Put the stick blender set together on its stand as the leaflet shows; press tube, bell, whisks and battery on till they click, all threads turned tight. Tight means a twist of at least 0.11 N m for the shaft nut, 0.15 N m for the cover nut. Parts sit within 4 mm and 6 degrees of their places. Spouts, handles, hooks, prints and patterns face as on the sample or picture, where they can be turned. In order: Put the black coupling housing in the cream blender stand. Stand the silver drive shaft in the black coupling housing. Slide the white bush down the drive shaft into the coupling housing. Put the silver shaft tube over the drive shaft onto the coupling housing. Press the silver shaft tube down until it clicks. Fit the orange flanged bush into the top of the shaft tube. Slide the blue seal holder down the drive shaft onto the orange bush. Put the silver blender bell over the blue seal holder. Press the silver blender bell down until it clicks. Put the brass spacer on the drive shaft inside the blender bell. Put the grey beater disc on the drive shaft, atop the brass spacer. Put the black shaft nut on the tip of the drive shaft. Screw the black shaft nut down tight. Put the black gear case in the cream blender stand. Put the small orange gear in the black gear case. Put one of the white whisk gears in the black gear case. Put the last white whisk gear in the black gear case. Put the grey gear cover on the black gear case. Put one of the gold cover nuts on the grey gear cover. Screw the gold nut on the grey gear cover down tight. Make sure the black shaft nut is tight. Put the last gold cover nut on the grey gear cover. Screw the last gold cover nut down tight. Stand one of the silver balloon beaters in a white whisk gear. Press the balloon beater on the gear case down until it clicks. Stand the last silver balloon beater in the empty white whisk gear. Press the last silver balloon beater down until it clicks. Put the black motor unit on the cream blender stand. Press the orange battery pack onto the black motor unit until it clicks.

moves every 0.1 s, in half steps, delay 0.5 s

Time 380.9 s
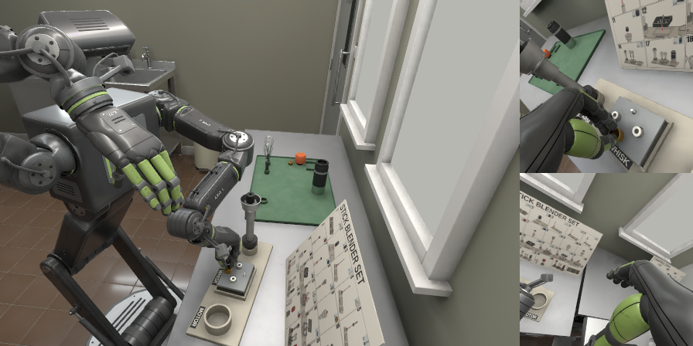C531 R455570352499600500592501460096t515488623i521606624m504606625r487607622l472604602e358524344 L480661399499600500434500425003t515462625i523444626m506444626r490460566l479461560e485597451

L497510503501606501500t498501499m500496502
L499510504501606501500
L499510504501604501500m501495503e526470579
L497510506500606500500e520468579
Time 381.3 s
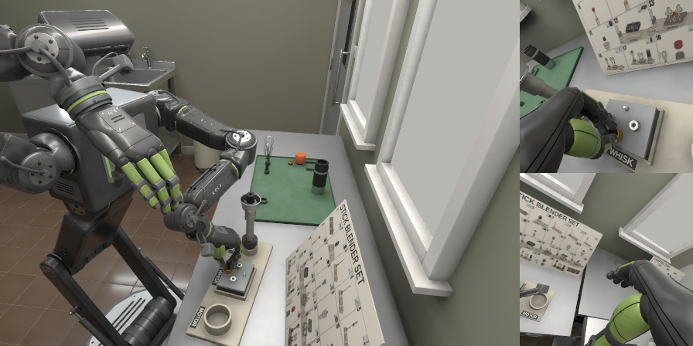C531 R455569352499600500592501460096t515488623i521606624m504606625r487607622l472604602e358524344 L480662400500600500406499466002t516462625i523444626m506446624r490460566l479461560e490595459

L497510506499606501500i499500500m501495503e516466575
L497510506500602503500t500495499i499503499m500499501r500500499l500500499e507464558
L497508506500578500500t500489497i499506498m500502500r500500497l500500497e503468534
L497506506500546500500t501486495i499508497m500503499l501500497e500480514
